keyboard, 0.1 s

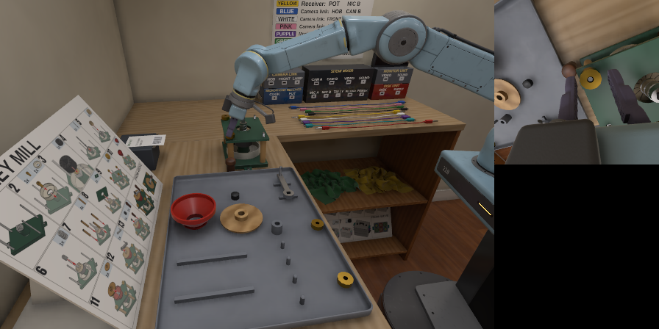R -47 323 737, -35 94 1, 4 0 100, 37. Camera 451, 0 50 86, 100 0 0

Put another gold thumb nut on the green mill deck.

> d6 r7 s11
